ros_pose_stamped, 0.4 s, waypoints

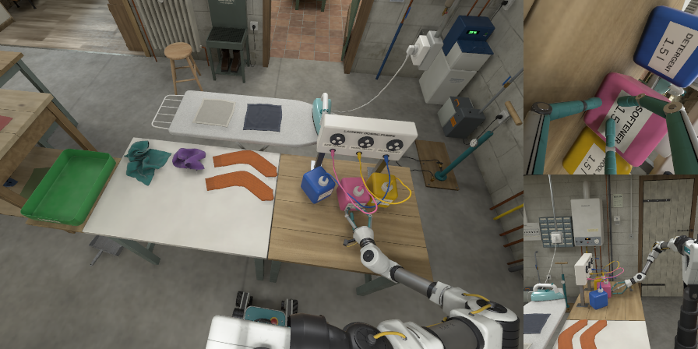R 590 -354 48, 89 11 -44, 44 5 90, 29, tips 0 -22 200, 18 7 199, -19 10 199. Base. Camera 43 -1 1151, 53 9 -85, 15 -99 -1
pose: {position: {x: 0.5900, y: -0.3542, z: 0.0484}, orientation: {x: 0.565, y: 0.634, z: 0.396, w: 0.350}}
gripper: {position: 0.0293}
thumb: {thumb_x: 0.0000, thumb_y: -0.0221, thumb_z: 0.1995}
index: {index_x: 0.0184, index_y: 0.0073, index_z: 0.1989}
middle: {middle_x: -0.0186, middle_y: 0.0102, middle_z: 0.1991}
base: {forward: 0.0000, left: 0.0000, turn_left: 0.000}

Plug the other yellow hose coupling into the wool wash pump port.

pose: {position: {x: 0.6012, y: -0.3540, z: 0.0498}, orientation: {x: 0.566, y: 0.633, z: 0.395, w: 0.352}}
gripper: {position: 0.0369}
thumb: {thumb_x: 0.0000, thumb_y: -0.0222, thumb_z: 0.1995}
index: {index_x: 0.0225, index_y: 0.0180, index_z: 0.2013}
middle: {middle_x: -0.0201, middle_y: 0.0117, middle_z: 0.1999}
base: {forward: 0.0003, left: 0.0000, turn_left: 0.000}
